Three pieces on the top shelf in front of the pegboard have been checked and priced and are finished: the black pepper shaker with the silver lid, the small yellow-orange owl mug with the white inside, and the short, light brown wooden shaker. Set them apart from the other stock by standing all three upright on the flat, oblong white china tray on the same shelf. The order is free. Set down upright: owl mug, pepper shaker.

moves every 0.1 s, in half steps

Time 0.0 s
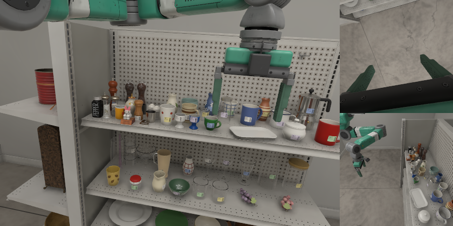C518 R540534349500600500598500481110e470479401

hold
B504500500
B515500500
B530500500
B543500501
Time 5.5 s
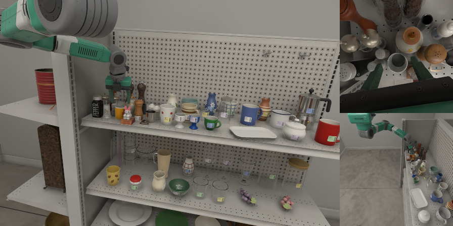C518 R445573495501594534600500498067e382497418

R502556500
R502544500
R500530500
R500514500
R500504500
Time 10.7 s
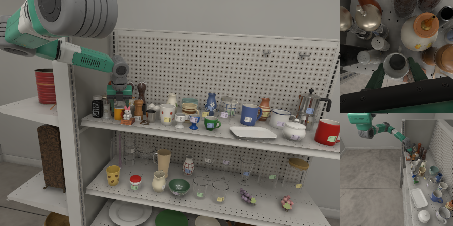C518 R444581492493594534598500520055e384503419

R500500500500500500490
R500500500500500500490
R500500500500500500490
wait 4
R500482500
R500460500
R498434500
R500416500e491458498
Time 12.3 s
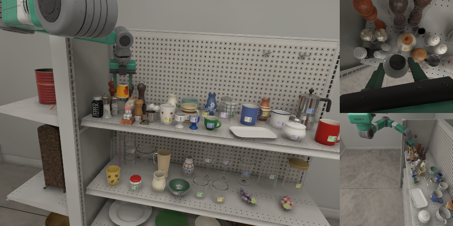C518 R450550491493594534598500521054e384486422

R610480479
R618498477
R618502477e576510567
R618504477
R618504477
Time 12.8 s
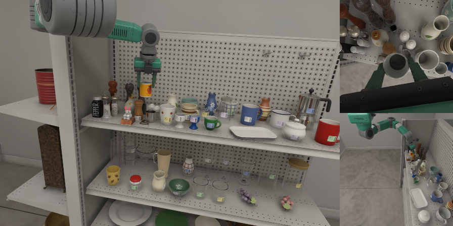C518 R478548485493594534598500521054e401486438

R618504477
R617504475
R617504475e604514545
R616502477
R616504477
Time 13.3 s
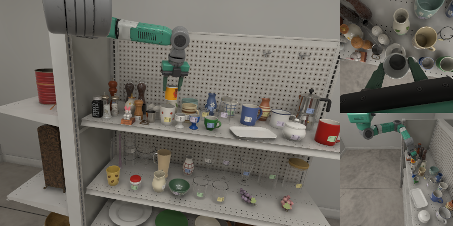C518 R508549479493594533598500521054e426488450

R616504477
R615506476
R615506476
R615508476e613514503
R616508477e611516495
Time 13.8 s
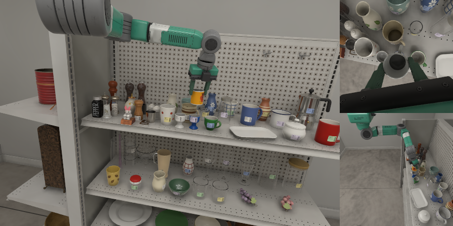C518 R537551473492594533598500521054e455489454

R616512477
R614512478
R615516476
R616516477
R614520478
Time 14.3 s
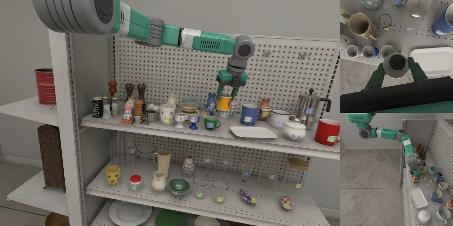C518 R566555468492594533598501521054e484492448

R610528479e610522448
R588550483
R565572487
R534572495
R514558499
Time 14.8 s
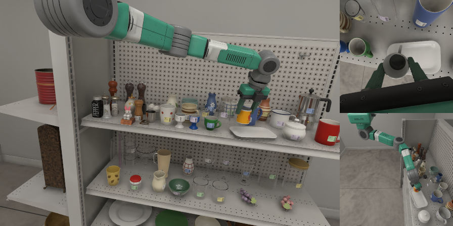C518 R586568463492594533598501521054e505499436

R503532504
R500514502
hold
R498500500
hold
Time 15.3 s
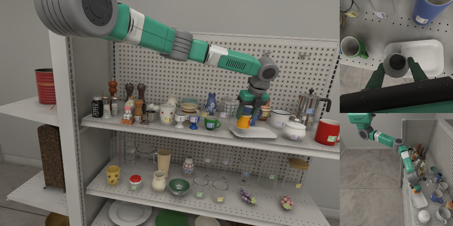C518 R586572464493594534598500520054e505501436

R500506500
R500518500
R500526500
R500528502
R500524502
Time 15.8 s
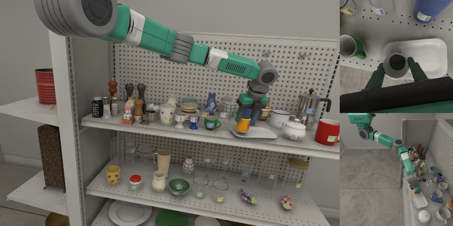C518 R586576464493594533598500521054e506503435

R502520502
R500514500
hold
R500502500
hold
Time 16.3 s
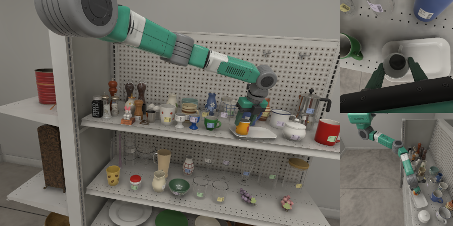C518 R586579464493594534598500520054e506505434

hold
R500502500500500500516
hold
hold
hold
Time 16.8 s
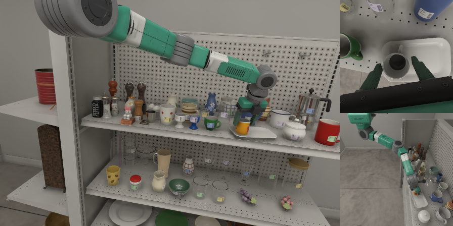C518 R586580464493594534598500521070e506505434

hold
hold
R500476500
R498450500
R493420503
R481406506500498500500
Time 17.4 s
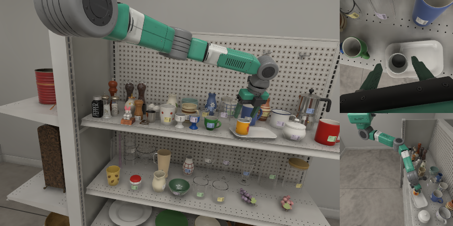C518 R585568464493594534598500520070e504500436

R450414514
R417434522498496502497e419468553
R390466532498494502500e397486555
R384484533498494500497e385498549
R380496533
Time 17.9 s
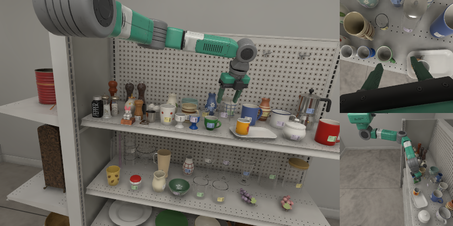C518 R563557470493594534597499523066e484494448

R380498532498496502500
R378498532500494502500
R378496534500494500497
R378496534498494500500
R378498534498494502500e388500501
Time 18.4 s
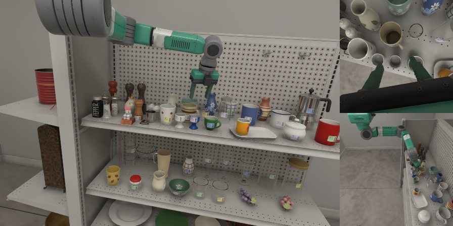C518 R533555478491594533596499527063e455492454

R380498532498494502500
R380498532498496500497
R380496533500496500500
R380496533500496502500
R382494531500496502500
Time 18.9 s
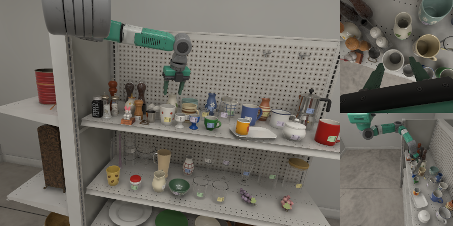C518 R503555486490594533595500530060e428490450

R382496531498496500497e403498464
R382496531500496500500
R384498533
R386508532
R396520528
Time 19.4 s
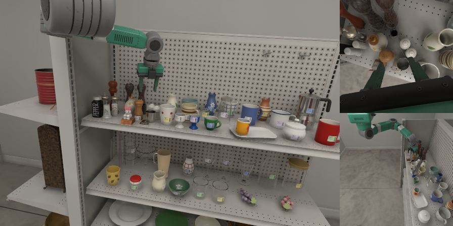C518 R474555494489594533595500532057e405488440

R424532519
R455536511e478524482
R485526505
hold
hold
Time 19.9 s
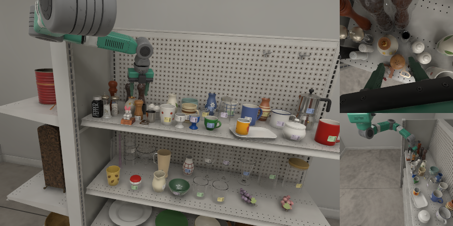C518 R466561496489594533595500532057e398492435

hold
R500518500
R500536500
R502546500
R502546500
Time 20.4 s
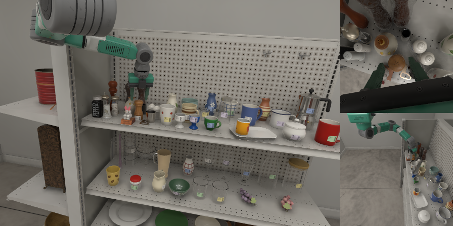C518 R467567496489594533595500532057e399494436

R500542500
R500534500
R500518500
hold
hold
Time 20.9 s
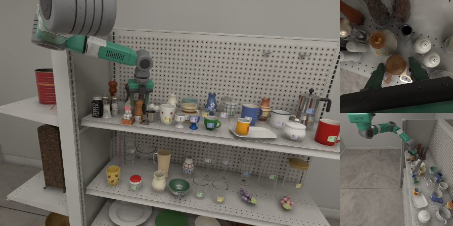C518 R467573496489594533595500532057e400498436

R500500500500500500460
R500500500500500500460
R500500500500500500460
R500500500500500500490
R500500500498500500490
R500500500498500500490
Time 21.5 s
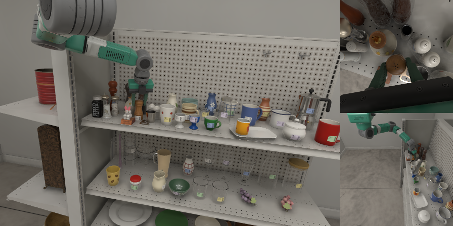C518 R467573496489594532595500532044e400498436

R500500500500500500500
hold
hold
hold
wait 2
R500482500
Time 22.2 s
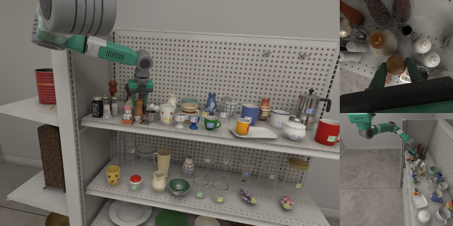C518 R467573496489594532595500532044e400498436

R500458500
R498432502
R502414502e492458500
R508398500e498452502
R520392496
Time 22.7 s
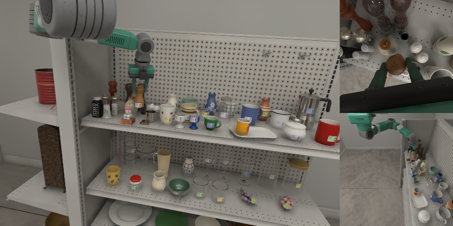C518 R467553496489594533595500532044e398489436

R553412490500502500500
R588446479500504500500
R611476474500508500500
R617492473500510500500e580502546
R619500473500512500500e588510544
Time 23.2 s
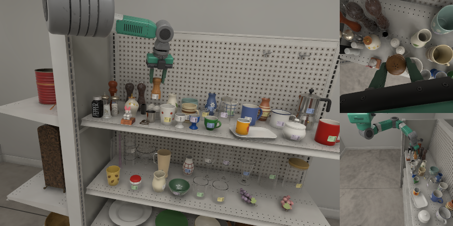C518 R491544491491594533596500527044e412482444

R621502472500514500500
R621502472500516500500
R621504470500516498500
R621500470500516498500
R619500473500516498500
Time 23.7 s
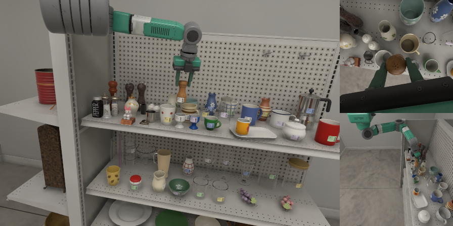C518 R521544484495594534599500514044e435483452

R621502472500516500500e602510513
R619502473500516500500
R623502470502518500500
R619498473502516498500
R621500472502516498500
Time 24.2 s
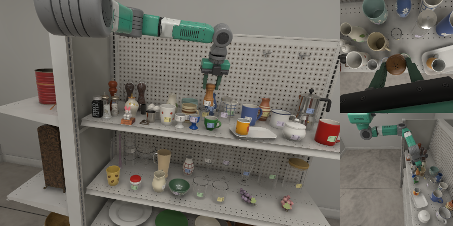C518 R551545477500594534600500500044e462484454

R619500473500516500500
R619502473500516500500
R619502473502516498500
R619502473502514498500
R619502473502514500500e610512450
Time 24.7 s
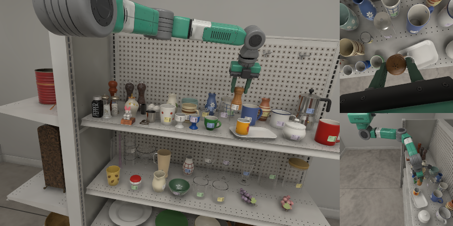C518 R581545470504594533599500488044e489485446

R617510473502512500500
R607526475502512498500
R580558482502508498500
R547584489
R518582497
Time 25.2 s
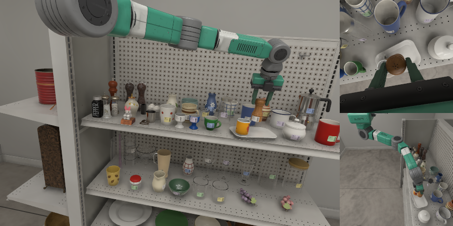C518 R601558464506594533598500481044e511492432

R504564501
R497534505
hold
hold
hold
hold
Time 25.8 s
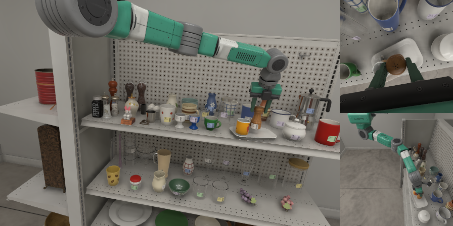C518 R601564465507594534598500481044e512496431

R498512500
R498524500
R496530499
R498526498
R496522501
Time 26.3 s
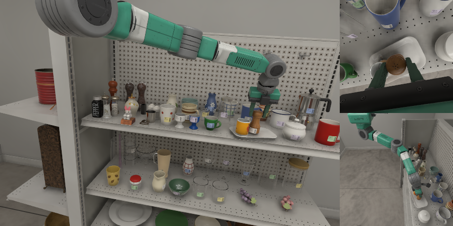C518 R600570465507594534598500481044e512499430

R498518500
R498510500
hold
hold
R500502500500500500516
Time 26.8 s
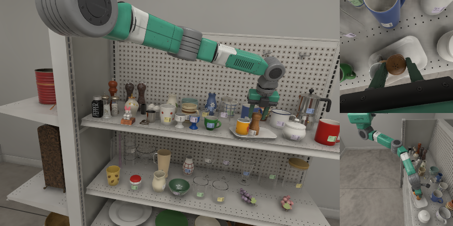C518 R600571465507594534598500481044e512500430

hold
hold
hold
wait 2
R500478500
R498452500
